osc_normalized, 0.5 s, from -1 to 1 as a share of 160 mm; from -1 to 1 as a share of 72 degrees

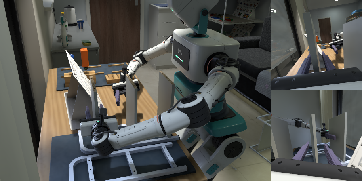R 415 71 146, 17 98 -1, 96 -17 -22, 65. L 559 136 158, 4 -100 -5, -100 -4 0, 45. Base. Camera 588 1061 675, -19 -88 -43, -98 21 0

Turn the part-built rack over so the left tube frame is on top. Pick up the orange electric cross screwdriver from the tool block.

[0.000, 0.000, 0.000, 0.000, 0.000, 0.000, -0.02, -0.015, 0.251, 0.055, 0.000, 0.001, 0.006, 0.30, 0.000, 0.000, 0.000]
